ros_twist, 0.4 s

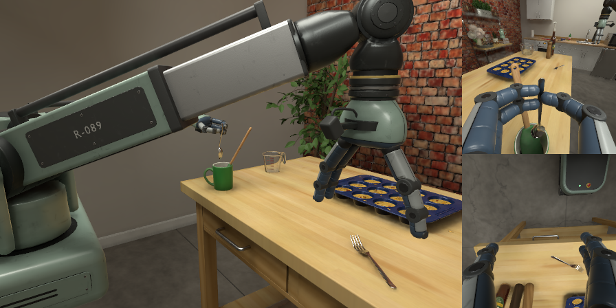R 457 -524 244, 0 0 -100, 0 100 0, 126, tips 0 -75 146, 12 74 147, -12 74 147. L 679 244 230, 33 -91 -25, -94 -34 0, 1, tips 0 11 130, 12 -8 130, -12 -6 131. Camera 82 -785 421, 51 83 -23, 85 -53 -2

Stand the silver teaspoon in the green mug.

right_twist: {linear: {x: 0.000, y: 0.000, z: 0.000}, angular: {x: 0.00, y: 0.00, z: 0.00}}
right_gripper: {position: 0.126}
right_thumb: {thumb_x: 0.000, thumb_y: 0.000, thumb_z: 0.000}
right_index: {index_x: 0.000, index_y: 0.000, index_z: 0.000}
right_middle: {middle_x: 0.000, middle_y: 0.000, middle_z: 0.000}
left_twist: {linear: {x: -0.003, y: -0.002, z: -0.041}, angular: {x: 0.02, y: 0.03, z: 0.00}}
left_gripper: {position: 0.000}
left_thumb: {thumb_x: 0.000, thumb_y: 0.000, thumb_z: 0.000}
left_index: {index_x: 0.000, index_y: 0.000, index_z: 0.000}
left_middle: {middle_x: 0.000, middle_y: 0.000, middle_z: 0.000}
